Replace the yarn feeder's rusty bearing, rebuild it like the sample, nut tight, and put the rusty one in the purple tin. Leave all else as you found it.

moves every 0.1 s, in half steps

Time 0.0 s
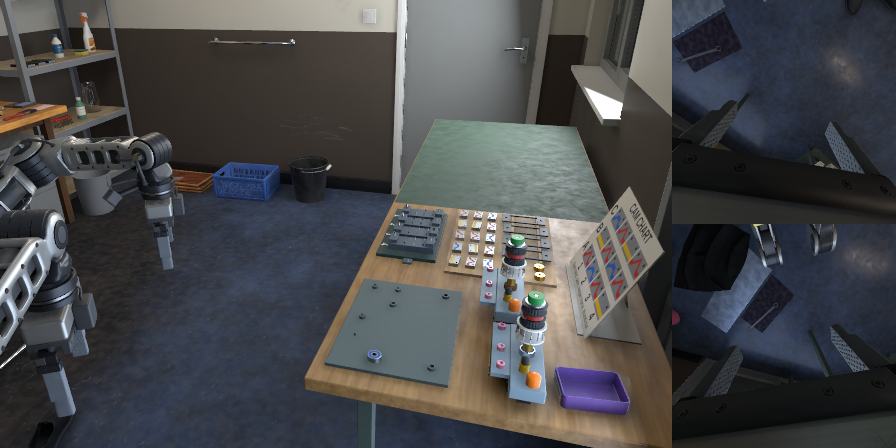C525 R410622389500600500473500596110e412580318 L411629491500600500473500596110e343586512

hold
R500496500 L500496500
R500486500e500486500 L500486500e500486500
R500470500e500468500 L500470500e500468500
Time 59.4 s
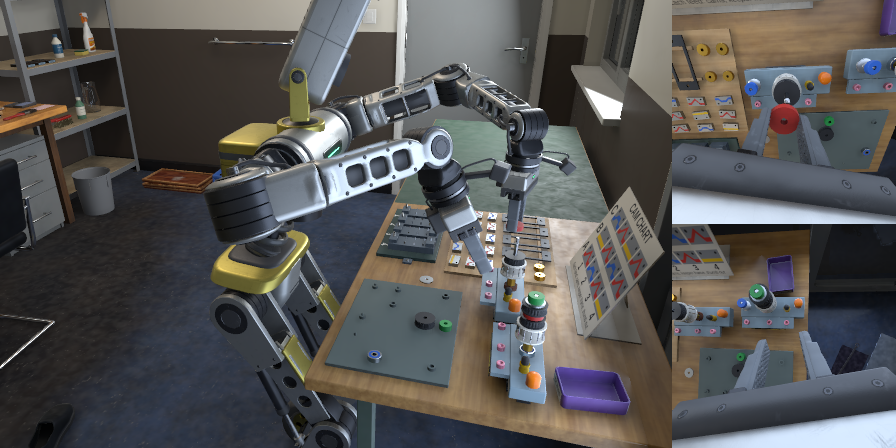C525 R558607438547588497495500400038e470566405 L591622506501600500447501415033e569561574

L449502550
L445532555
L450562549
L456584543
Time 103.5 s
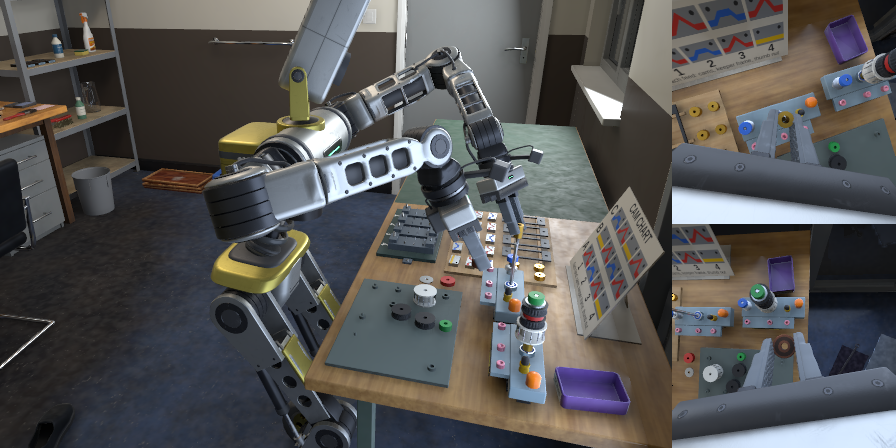C525 R558606439547588498495500400025e469565405 L595625504533588466428500431016e566554590

L500504500
L500508500
L499510498
L500510500
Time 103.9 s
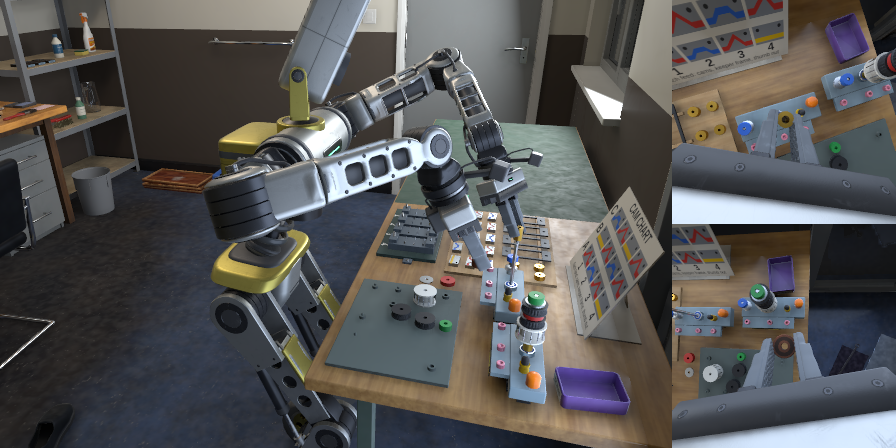C525 R558606439547588498495500400025e469565405 L594627504533588466428500431016e567554590

L499510498
L498510497
L497510495
L494510494
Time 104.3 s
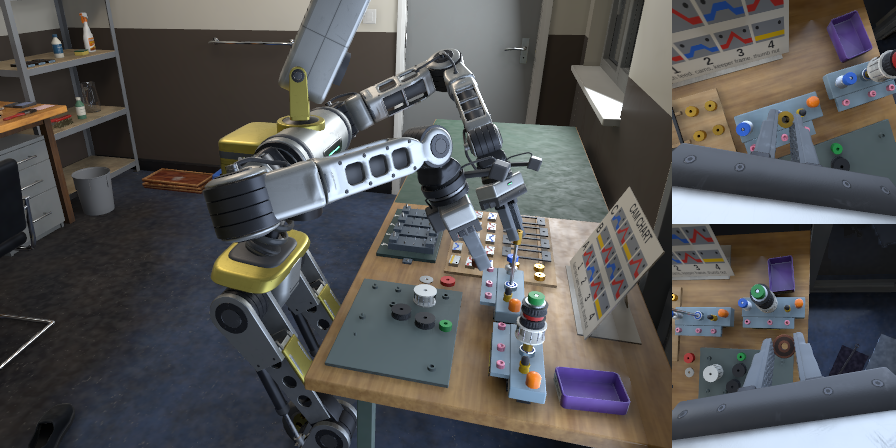C525 R558606439547588498495500400025e469565405 L594629503533588467428501430016e567555589

L494510494
L495512496
L499512498
L501514502
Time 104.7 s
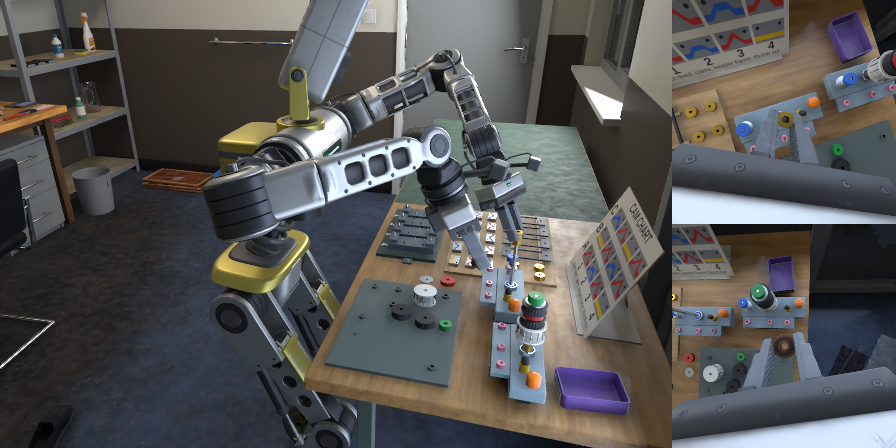C525 R558606439547588498495500400025e469565405 L594629503534588466428501430016e567555589

L505514504
L507514507
L510514508
hold
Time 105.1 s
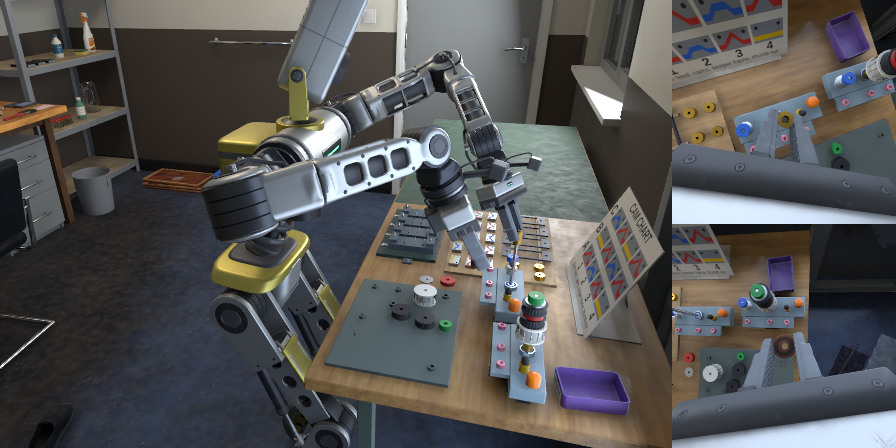C525 R558606439547588498495500400025e469565405 L595629504532588465427499431016e567556590

L505514504
L501516502
L500516500
hold
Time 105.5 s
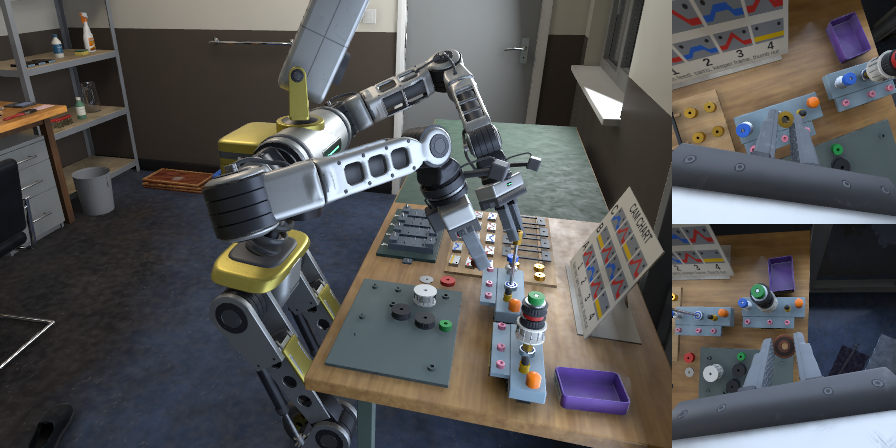C525 R558606439547588498495500400025e469565405 L595629504533588466428500431016e567556589

hold
L503514498
L506512494
L507512493
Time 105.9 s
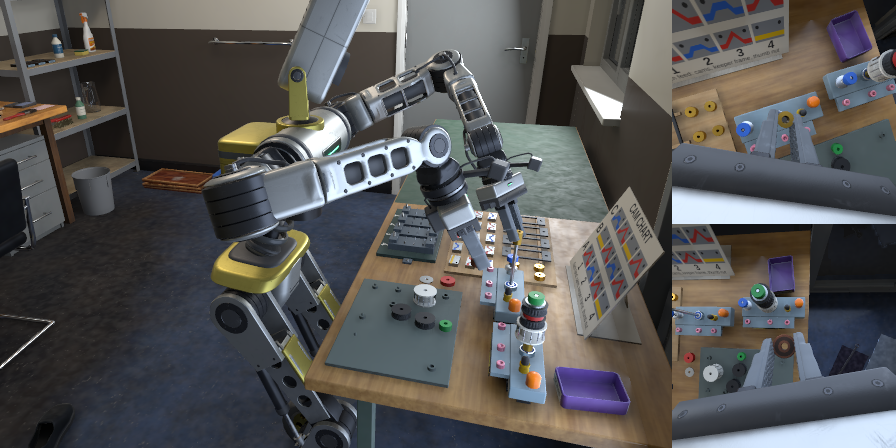C525 R558606439547588497495500400025e469565405 L595629504533588467428500431016e567556589

R502502499 L506512494
L498512501
L493512507
L491512508
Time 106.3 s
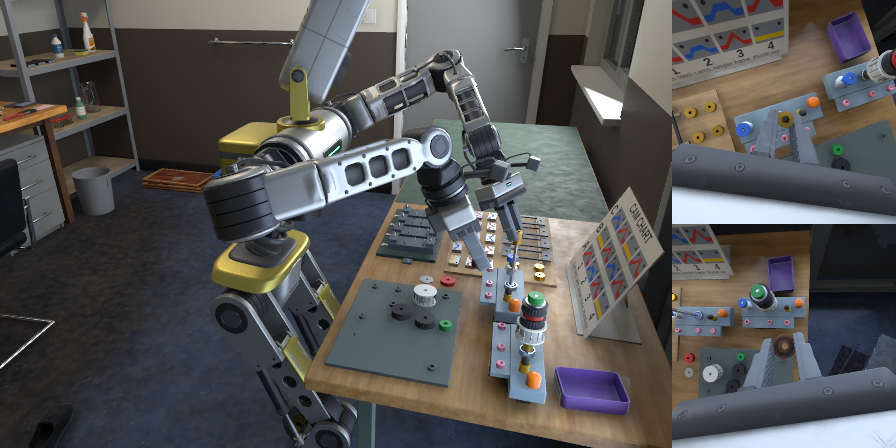C525 R558606439547588498495500400025e469565405 L594629504534588466428500431016e567556590

hold
L498506504
L502504499
hold
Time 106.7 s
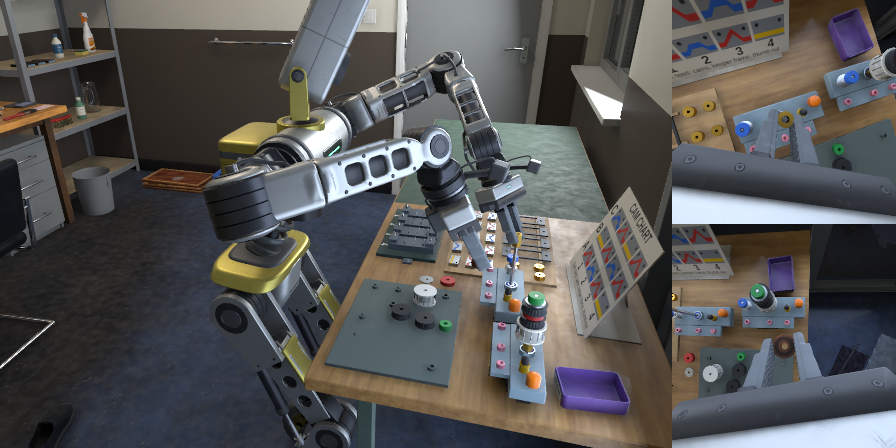C525 R558606439547588498495500400025e469565405 L594631504533588466428500431016e568556589

L502500499
hold
hold
L500516500
L500534500
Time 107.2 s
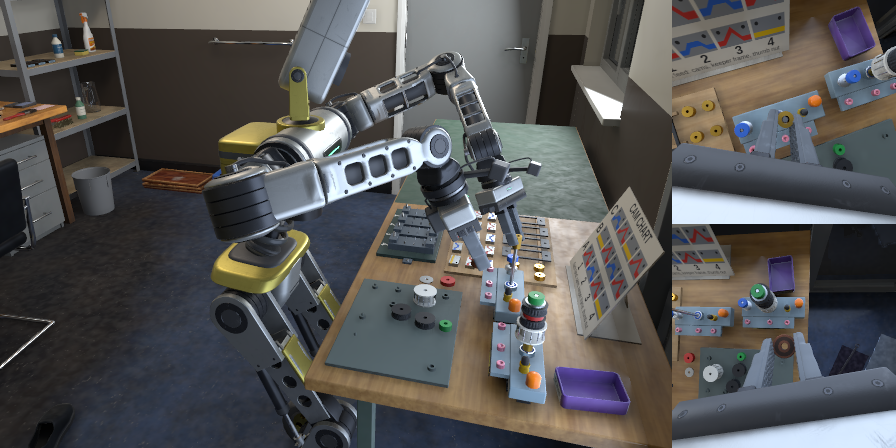C525 R558606439547588498495500400025e469565405 L594633504533588467428500431016e568557589

L500562500e509522485
L500582500e514534480
L502588499e515542479
L500578500
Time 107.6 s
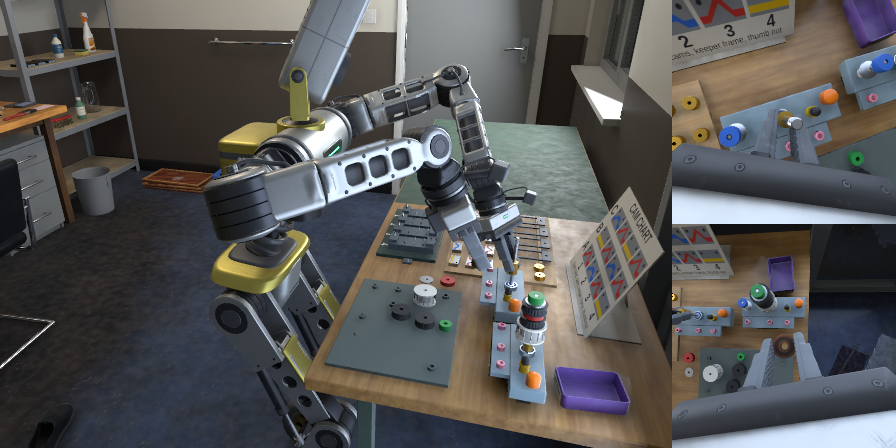C525 R558606439547588498495500400025e469565405 L594649504533588467428500431016e571564585

L500556500e512544493
L500540500e510544505
L499530503
L499532503
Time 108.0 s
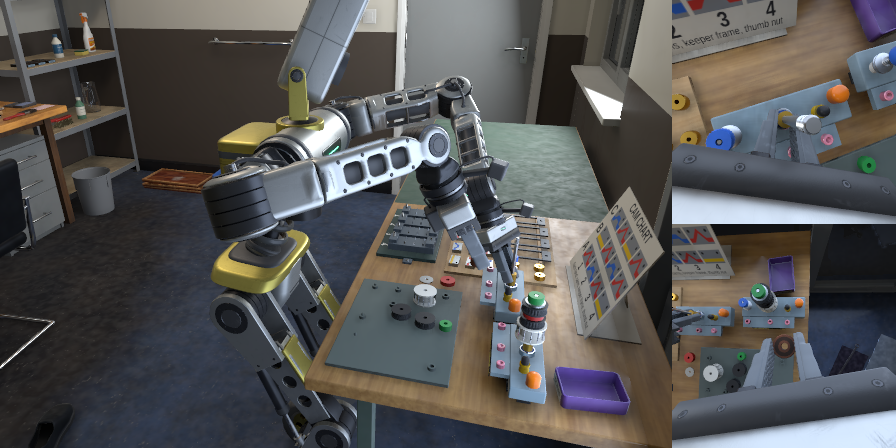C525 R558606439547588497495500400025e469565405 L594655504534588466428500431016e572571585

L499534503
hold
L498534504
hold
L498532504
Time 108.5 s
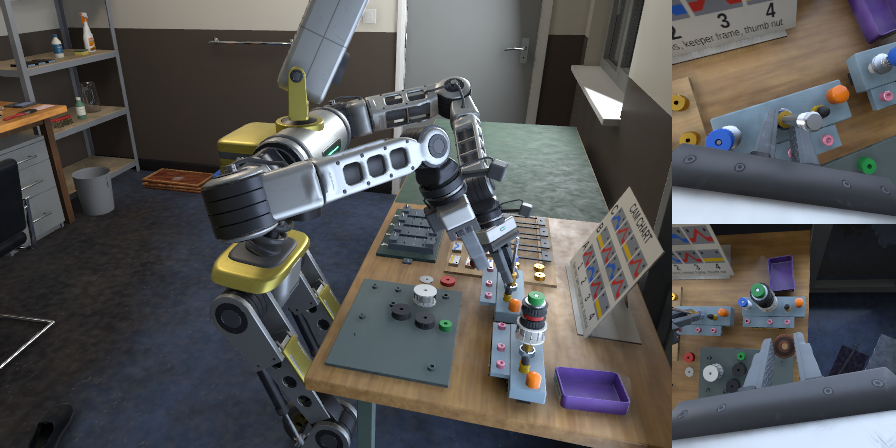C525 R557606439547588498495500400025e469565405 L595655503535587465428500431016e572572586

L499518503
L499504503506500506512
L498502501
L501496497501500502500
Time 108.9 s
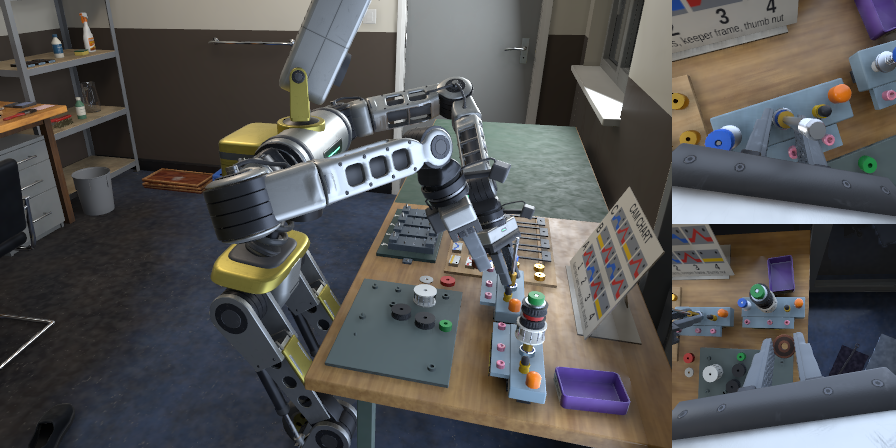C525 R558606439547588498495500400025e469565405 L594655504533588466428500431028e572572585

hold
L500494500
L500482500
L500462500
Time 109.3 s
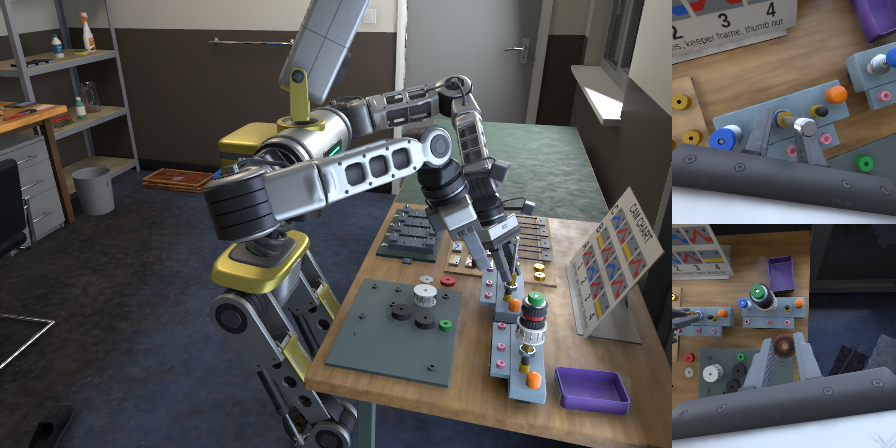C525 R558606439547588498495500400025e469565405 L595652504533588466428500430028e572570585

L500430500
L500404500e483444518
L498392501e479440520
L498394501e479450520
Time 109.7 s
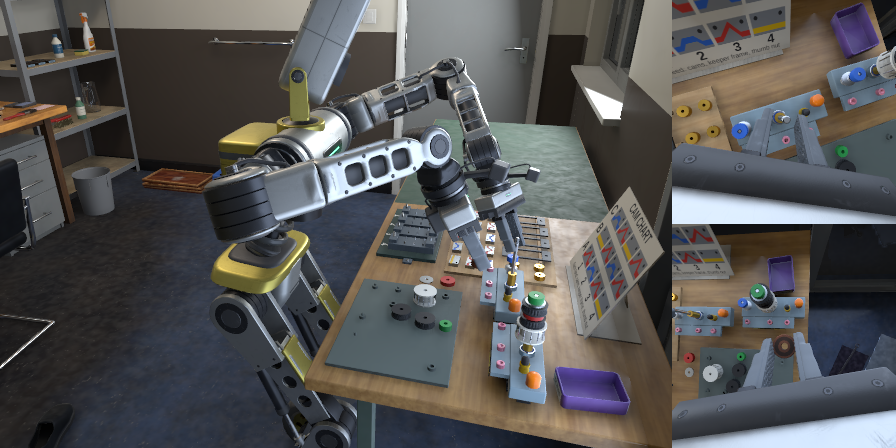C525 R558606439547588498495500400025e469565405 L594632504533588466428500431028e569560589

L491414501e483462515
L478442502e486470511
L451472504501500502500
L426498506502498503509
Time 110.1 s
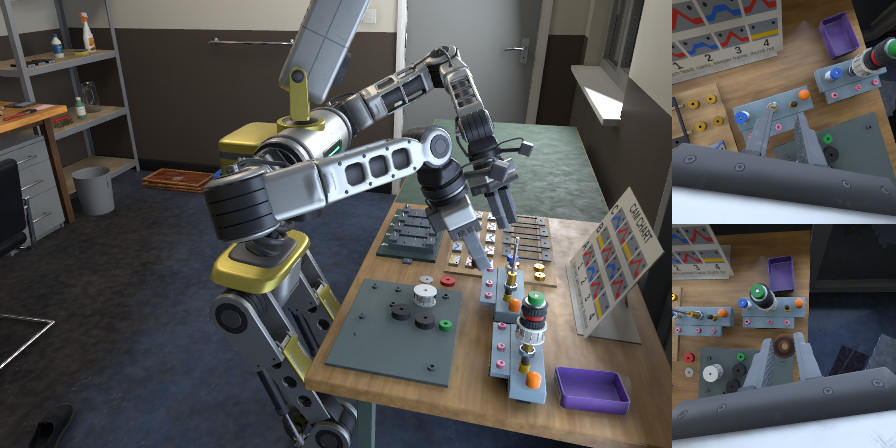C525 R558606439547588498495500400025e469565405 L587621504532589466428500430028e566553592

L414532508509492511500
L412558509516488518513
L416576512520486525500e508508448
L417584514521484527509
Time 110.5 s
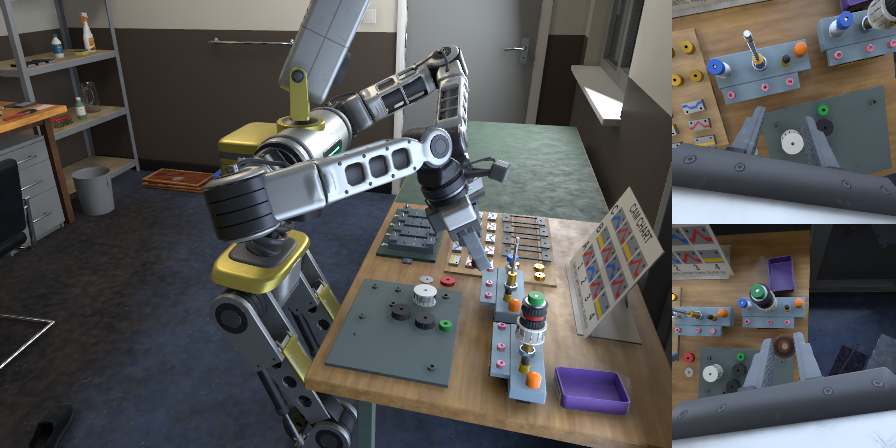C525 R558606439547588498495500400025e469565405 L569634507521596480435498424055e566553585

L417586514522482529500
L418586512522482529508
L426584510520484525500
L437580508517486520500
